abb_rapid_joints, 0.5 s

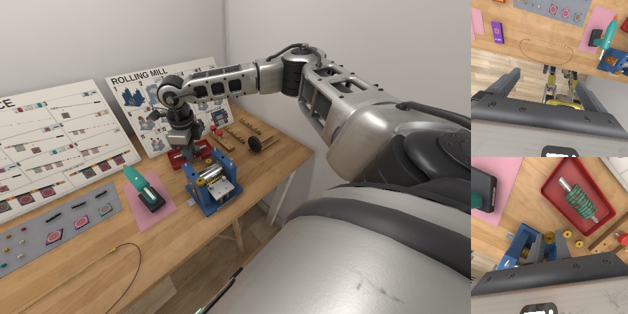R joints 91 39 -99 94 -90 82 8, 475 -175 89, 1 0 -100, 72 -69 0, 22. L joints 137 51 -102 110 -54 103 -119, 342 207 352, 0 0 -100, 0 -100 0, 110. Torso joints 383. Base. Head -40 46. Camera 102 -52 457, 53 -45 -72, -64 -77 0
T_ROB_R: MoveAbsJ [91.2,39.5,-98.9,94.3,-90.0,81.6,8.3], vmax, fine, tool0;
T_ROB_R: g_MoveTo 21.7;
T_ROB_L: MoveAbsJ [137.2,50.8,-102.0,110.0,-53.6,103.3,-119.5], vmax, fine, tool0;
T_ROB_L: g_MoveTo 110.0;
Set_torso [382.8];
Set_base [0.0,0.0,0.0];
Set_head [-40.0,46.1];

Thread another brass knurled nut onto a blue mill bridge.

T_ROB_R: MoveAbsJ [92.9,39.8,-96.6,98.8,-88.3,84.8,-48.2], vmax, fine, tool0;
T_ROB_R: g_MoveTo 0.0;
T_ROB_L: MoveAbsJ [136.7,51.2,-102.3,111.1,-54.2,102.5,-119.2], vmax, fine, tool0;
Set_torso [389.1];
